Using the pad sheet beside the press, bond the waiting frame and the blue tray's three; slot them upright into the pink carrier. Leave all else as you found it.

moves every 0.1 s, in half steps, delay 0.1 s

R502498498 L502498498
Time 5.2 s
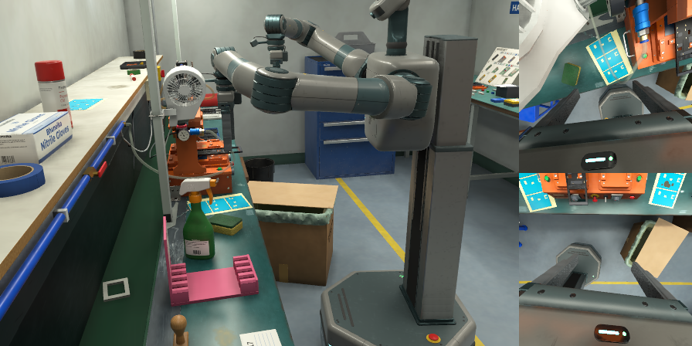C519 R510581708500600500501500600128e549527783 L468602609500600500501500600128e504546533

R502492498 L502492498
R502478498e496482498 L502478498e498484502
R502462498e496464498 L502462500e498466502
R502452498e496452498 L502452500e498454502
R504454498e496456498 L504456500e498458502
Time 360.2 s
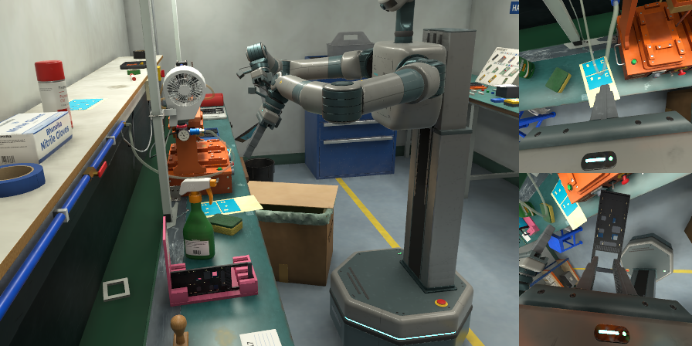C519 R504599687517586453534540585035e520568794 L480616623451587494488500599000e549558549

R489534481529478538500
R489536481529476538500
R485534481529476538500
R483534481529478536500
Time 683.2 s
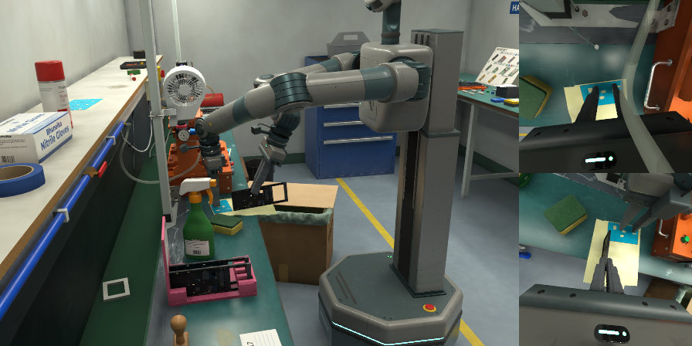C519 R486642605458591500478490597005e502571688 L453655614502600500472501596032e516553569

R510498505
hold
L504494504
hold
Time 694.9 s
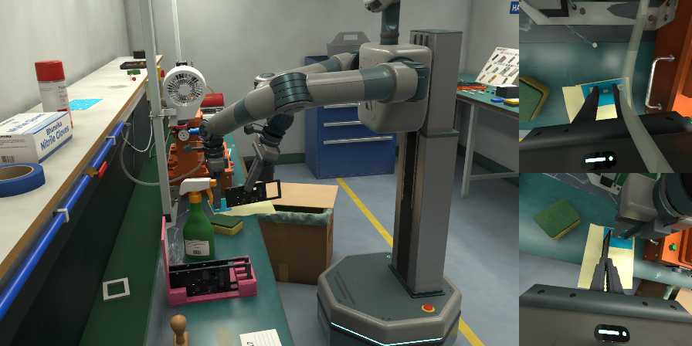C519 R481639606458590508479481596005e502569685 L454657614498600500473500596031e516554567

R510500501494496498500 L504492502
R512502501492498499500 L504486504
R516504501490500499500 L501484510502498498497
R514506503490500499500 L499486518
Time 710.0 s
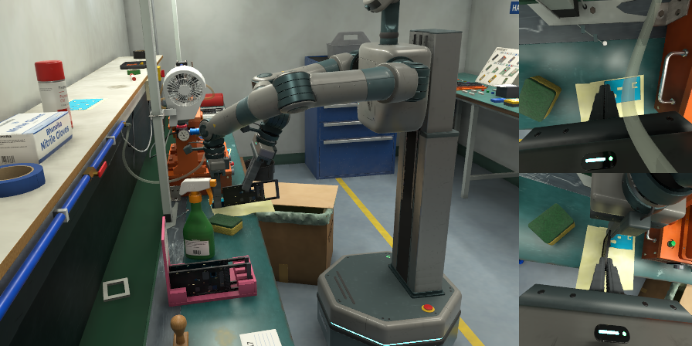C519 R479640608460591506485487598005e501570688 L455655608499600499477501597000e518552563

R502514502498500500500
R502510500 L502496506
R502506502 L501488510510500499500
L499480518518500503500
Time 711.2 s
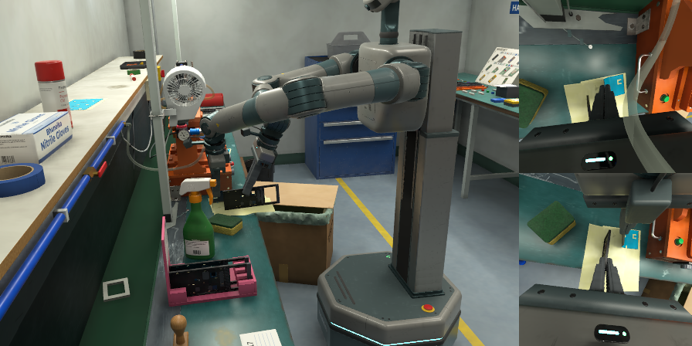C519 R480643607460591505485488598005e501572689 L454647615494596526478473594000e525554552

L496446526532500506500
L495442522530500506500
L497440518526500504500
L499440516522500503500
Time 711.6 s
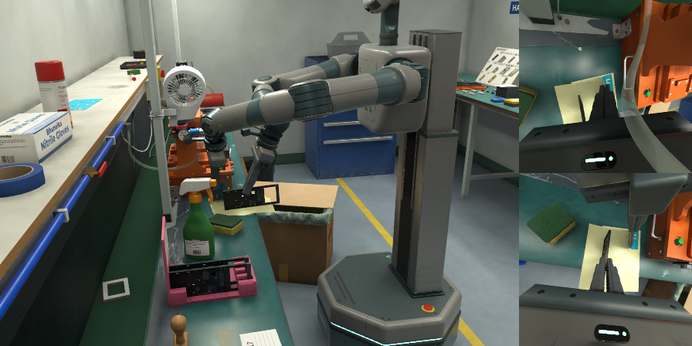C519 R480643607460591505485488598005e501572689 L453641619490591539479459589000e529556547

L499444512516500501500
L501450510
L500460506
hold
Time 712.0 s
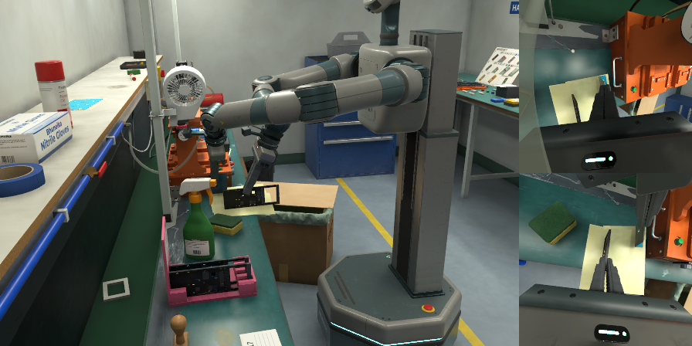C519 R480643607459591505485488598005e501572689 L453632620488587548480451585000e531556544

hold
hold
hold
hold
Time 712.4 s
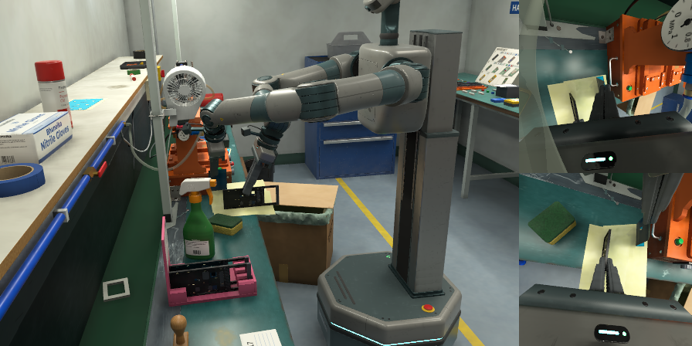C519 R480643607459591505485488598005e501572689 L453630621488586549480449584000e532555544

L502508504
L503520508
L501534512e487516515
L499544516e481520521
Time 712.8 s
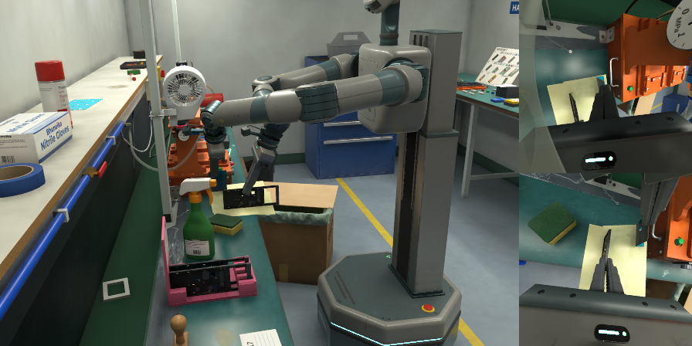C519 R480643607459591505485488598005e501572689 L453631621488586549480449584000e532556544

L499548520
R502496502 L499548520
R502490504 L499538518
R502482506500500498500 L501524512
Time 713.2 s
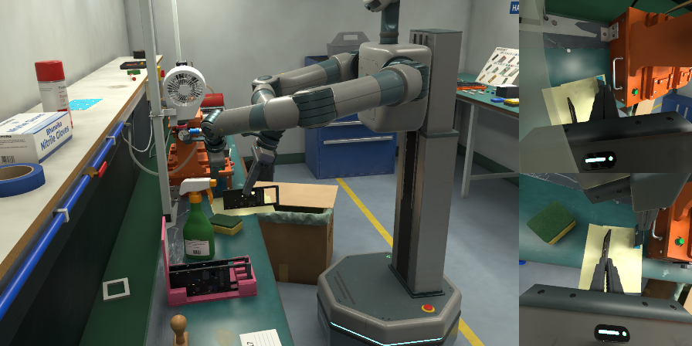C519 R480643607460592505485488598005e501572689 L452639623488586550480448583000e530559545

R501480516 L503512508
R498480528 L502504506
R495486544
R492492559
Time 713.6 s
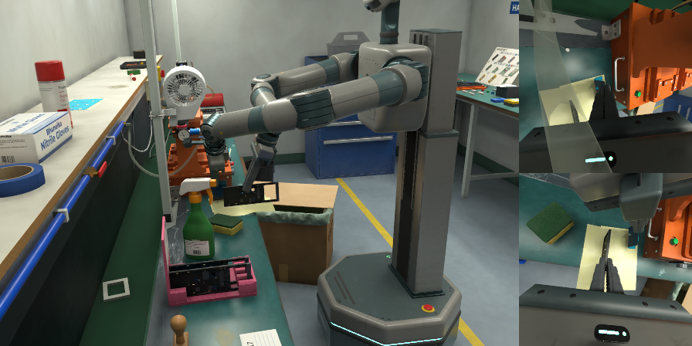C519 R480641610461592505485488598005e500571691 L452641624489586549480449584000e529561547

R490498565
R490502563
R493506549
R496510532
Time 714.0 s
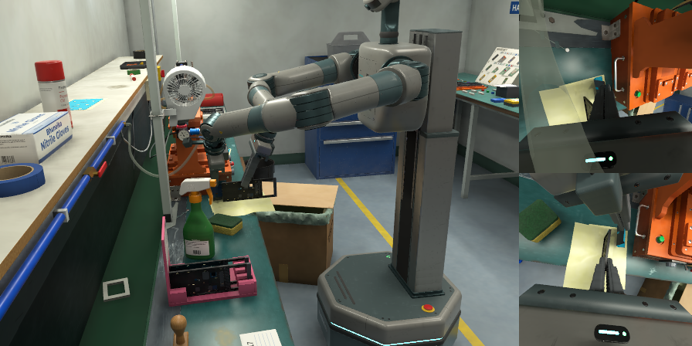C519 R478640619461592505485488598005e497571700 L452641624489587549480450584000e529560547

R499512518
R501512510e498502504
R500512506
R500510504
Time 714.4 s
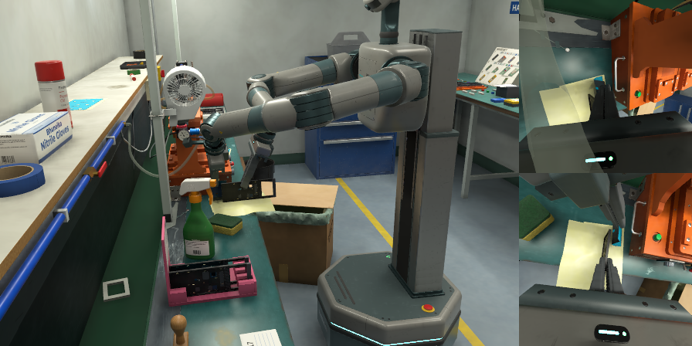C519 R477643622461592505485488598005e496572703 L452641624489587549480450584000e529560547

L502488504502500500500
R502502502 L502480504504500502500
L502468506506500502500
L501460508510500503500
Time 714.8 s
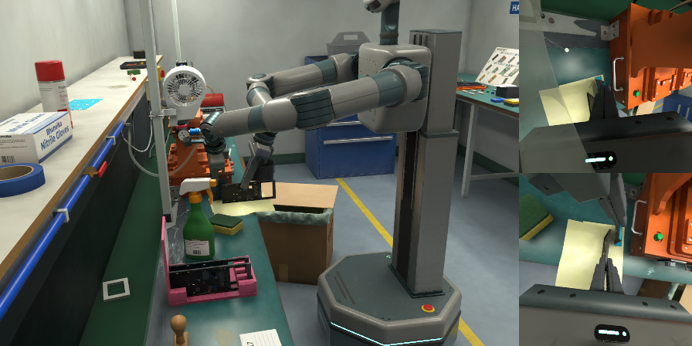C519 R477644622460592505485488598005e496572703 L452640624489586550480449584000e529561547

L500452506512500503500e511496487
L500448504516500505500e515500483
L500446502517500507500e517500481
L502446500517500507500e519502479
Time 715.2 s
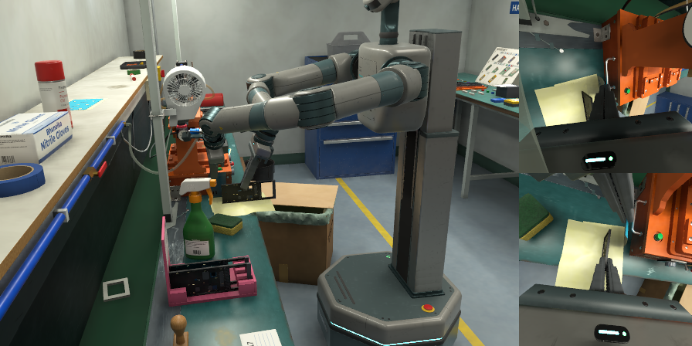C519 R477644622460592505485488598005e496572703 L452633626489582556480443580000e530560545

L502450502514500505500
L502454500512500503500
L502462500
L504470500
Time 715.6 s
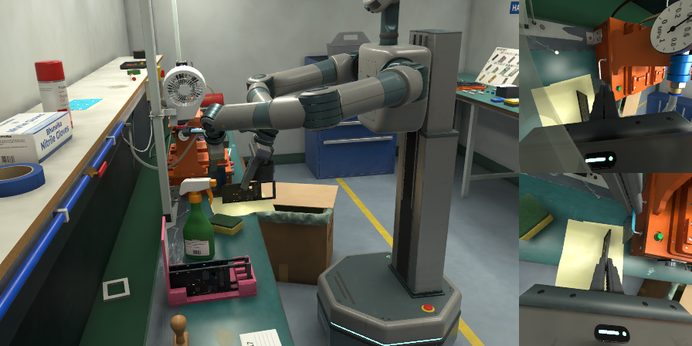C519 R477644622460592505485488598005e496572703 L452626625486577562481437575000e534560541

L502480500
hold
L502492500
hold
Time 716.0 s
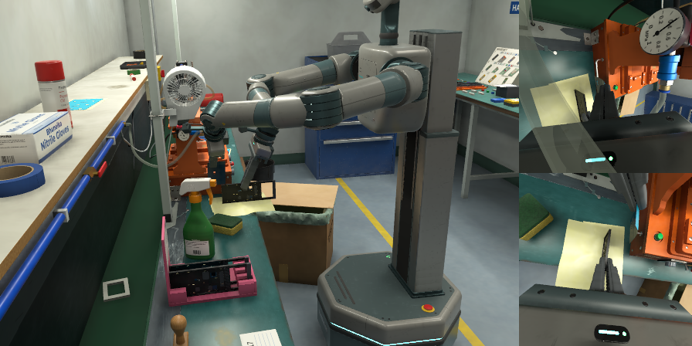C519 R477644622460592505485488598005e496572703 L452623625486577563481436574000e534559541

hold
hold
R512488503
R522474506
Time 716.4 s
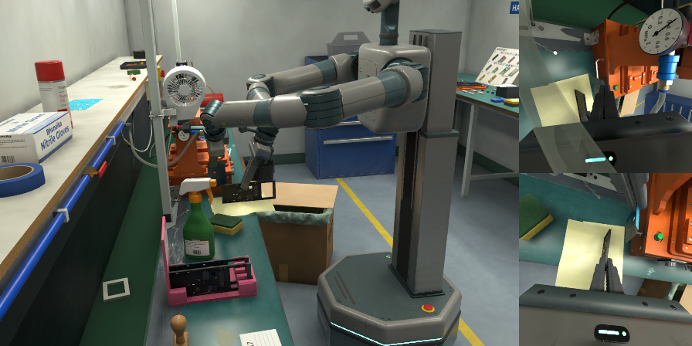C519 R477644622460592505485488598005e496572703 L452623625486577563481436574000e534559541

R539452517
R552436529
R565422546
R572414561e485438539
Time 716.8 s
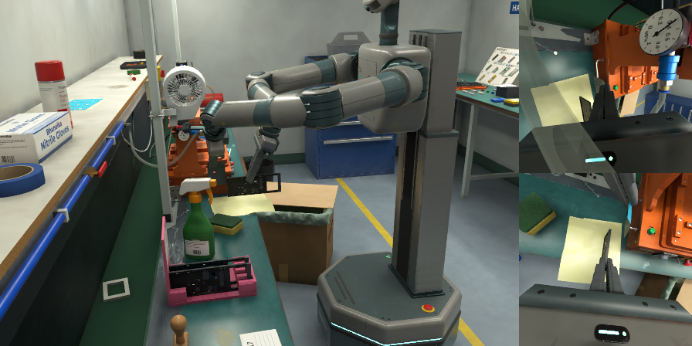C519 R483637625461592505485489598005e495570704 L452623625486577563481436574000e534559541

R570412579e481408551
R563416598e484380563 L506496500
R544430615502502500500e486398583 L524496496
R523442629e487424607 L544492493
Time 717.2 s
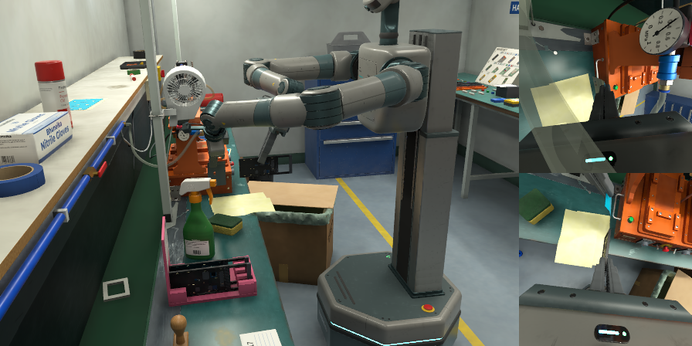C519 R494624637460592504485489598005e492557712 L452623625486577563481436574000e534559541

R503458640 L567490489
R490470643 L587488486500502502500
R481476642 L601486481498506504500e562488444
R479480634 L610482472494514506500e566484445
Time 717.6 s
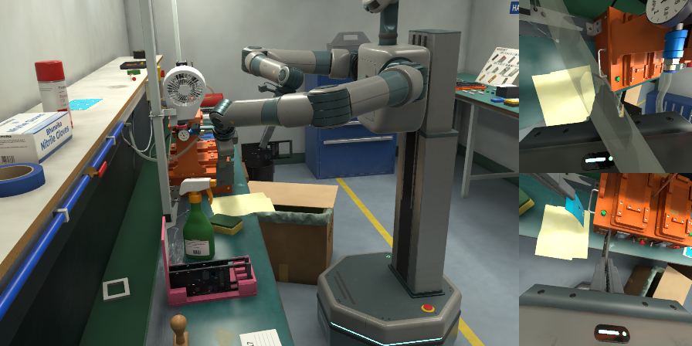C519 R494617658460592505485489598005e491547731 L461623624487578561480437575000e539557536

R483482611 L620472462487532513500e565476450
R490486583 L621466448475550518500e552468462
R495490550 L616456434464572525500e540456473
L613448422456590531500e535446480
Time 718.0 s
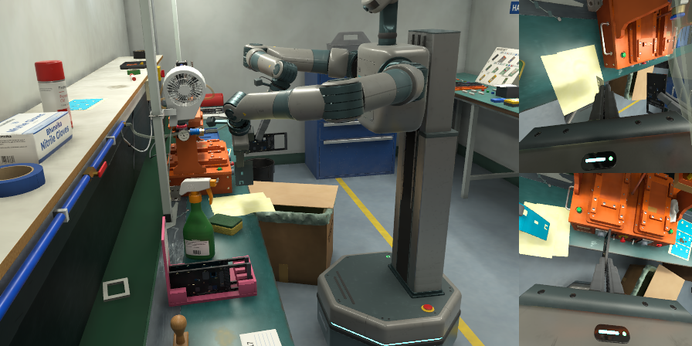C519 R490615676461592505486489598005e492546751 L477621618498585553493447584000e546553530

L610438414452602537500e537442479
L610430406455610547500e554444468
L516488497500500502500e494504504 B500500500
hold
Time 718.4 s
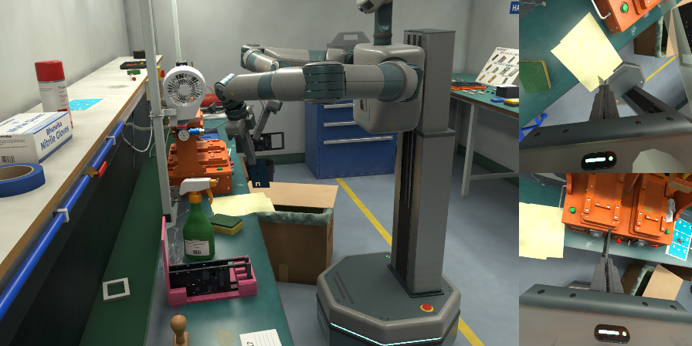C519 R488616679461592505486488598005e493545754 L488617610526594522533470590000e540542536

B498499501
L477516516524468528500 B498499500
hold
L475512510
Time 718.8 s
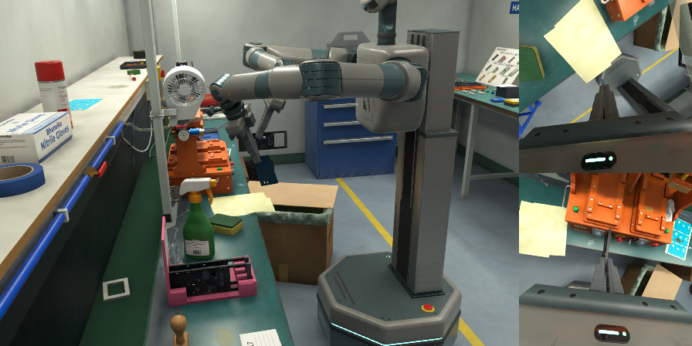C519 R491614677460592506486488598005e493544754 L490616610533591524519469593000e536541541

L482508503
L488504503512500531500
L492500503
L496496502
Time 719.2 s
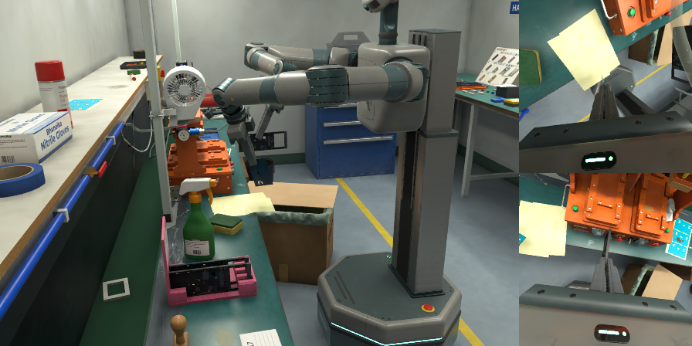C519 R490615677461592506486488598005e493545754 L487619611524592532514464592000e538545538

L498496502
R504496500 L498496502
L498496502
L498496502
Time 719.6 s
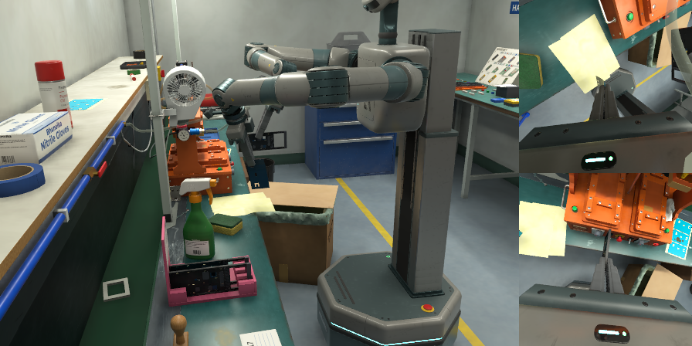C519 R490615678460592506486488598005e493545754 L486619611522592532516464592000e538545537

L498496502
L496498500501494518500
L486502499499482518500
L474506494497468520500
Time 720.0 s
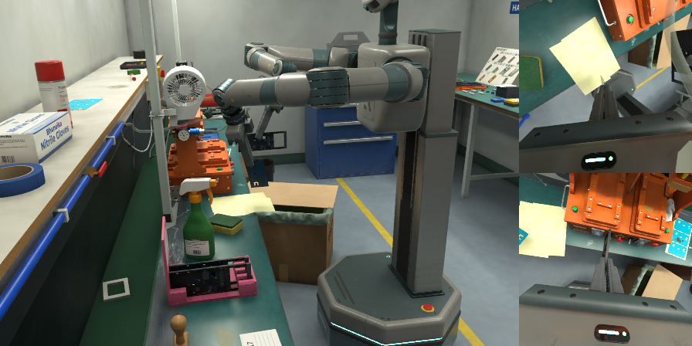C519 R490615677460592506486488598005e493545754 L484620611520592533515464592000e538546537

L461510493495454522500
L453514489496446524500e523496480
L447516490494442522500e519492485
L445516488493440520500e511492491
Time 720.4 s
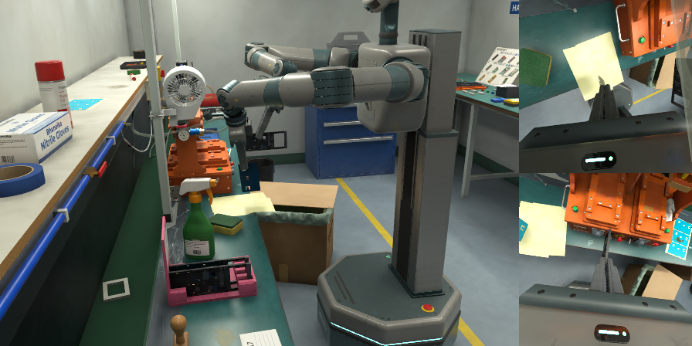C519 R490615677460592506486488598005e493545754 L478622610506594533495468594000e540545535

L447518488493438518500e504492498
L453514481491438515500
L466510470489440511500
L483504459486442503500
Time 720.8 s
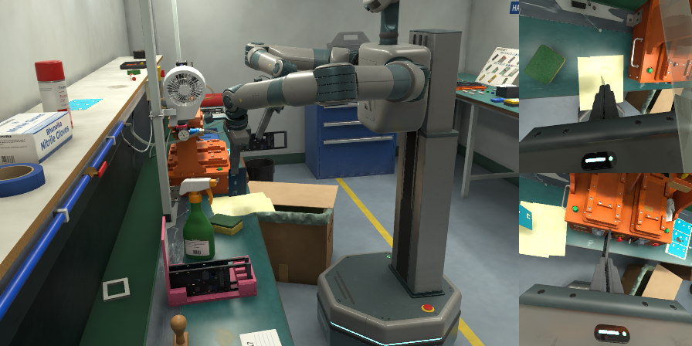C519 R490615677460592506486488598005e493545754 L470625607488595528466470589000e542544534

L502496448486448497500
L516490441485452491500
L526486436487456487500e514472495
L530484434487456485500e514474495
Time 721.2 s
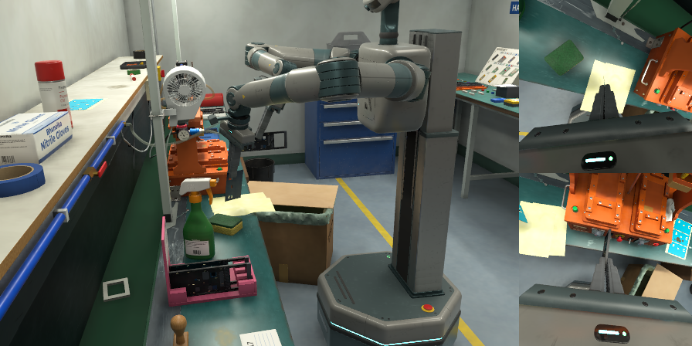C519 R490615677460592506486488598005e493545754 L470625599484597516441477578000e543541533

L532482434487456485500e514474495
L530480436487458487500
L528482442487462489500
L523484452491470491500
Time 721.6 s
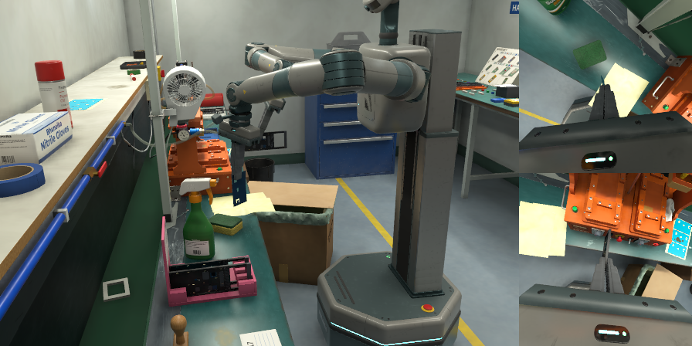C519 R490615677460592506486488598005e493545754 L474623588490599506423489563000e546536533

L516490471496480494500
hold
hold
hold
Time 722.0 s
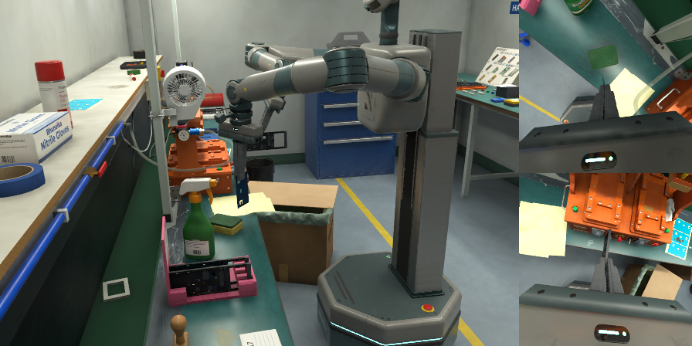C519 R490615677460592506486488598005e493545754 L476622583493600502416493554000e547535532

hold
hold
hold
hold
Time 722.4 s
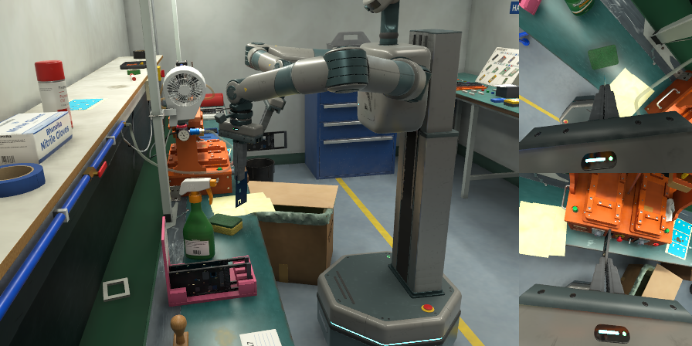C519 R490615677460592506486488598005e493545754 L476622583493600502416493554000e548535531

L500498504
hold
hold
hold
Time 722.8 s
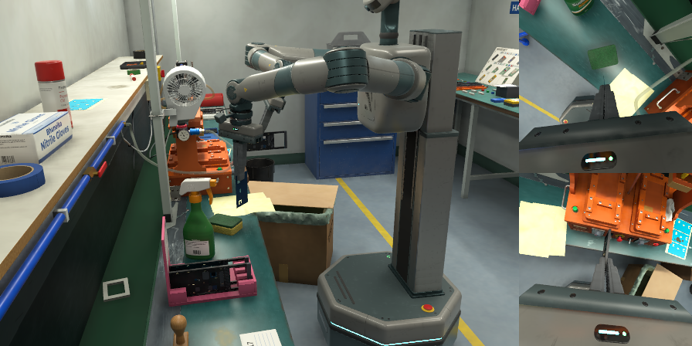C519 R490615677460592506486488598005e493545754 L476622583493600502416493554000e547535532

hold
L516492499498512500500
L534484496498528500500
L561474488496552502500
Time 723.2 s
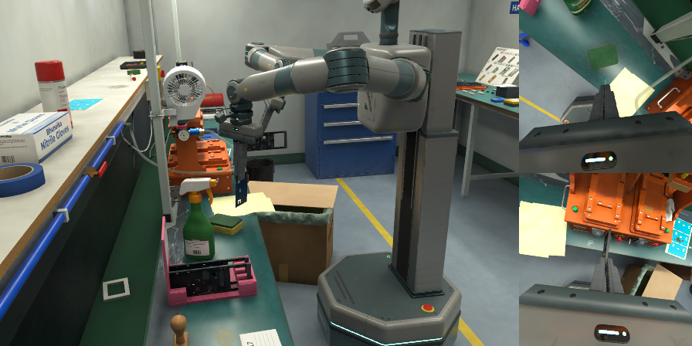C519 R490615677460592506486488598005e493545754 L477621583493600502418493556000e548535532

L585464484494572502500e563490460
L605460479492592503500
L613456478492604501500
L607460483492612501500
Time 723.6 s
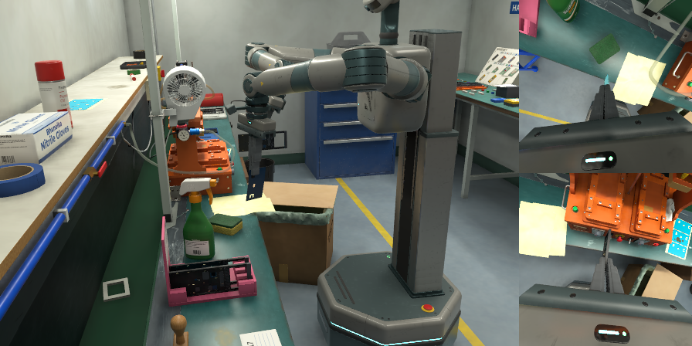C519 R490615677460592506486488598005e493545754 L490616580492600502446494584000e557534525

L595464488490616501500e568502467
L584470494490618501500
L574472499490620501500
L566476502490620499500
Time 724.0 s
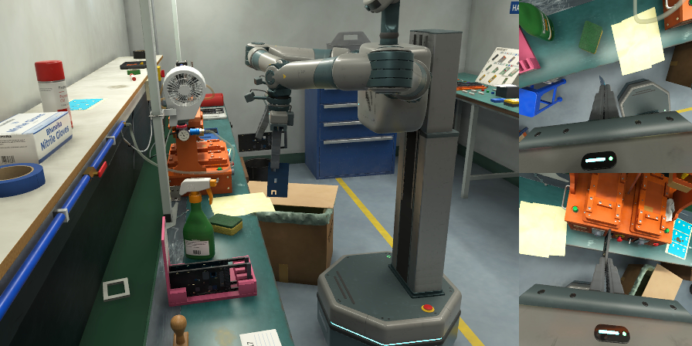C519 R490615677460592506486488598005e493545755 L505611578492600502507499600000e570534518

L562478502490618501500e537506485
L560480502490618501500e535504488
L558480502492618501500e537502487
L552482502492618501500
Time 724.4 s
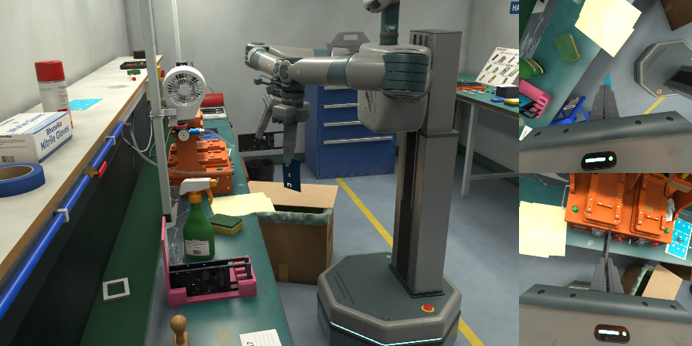C519 R490615677460592506486488598005e493545755 L515608578492600501566504575000e577536515

L544484503492620501500
L536488504490620501500
L530492504490620501500
L524492504490618503500e510504497
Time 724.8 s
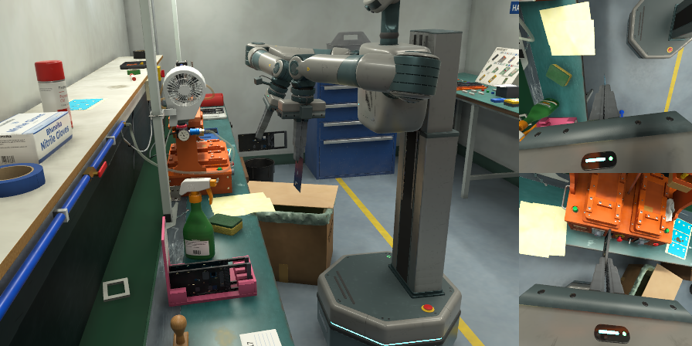C519 R490615677460592506486488598005e493545755 L522606578493600502598507518000e583537513

L522494503492618501500e508506497
L518494503492618503500e510502497
L514496503492618501500
L508496501492618503500
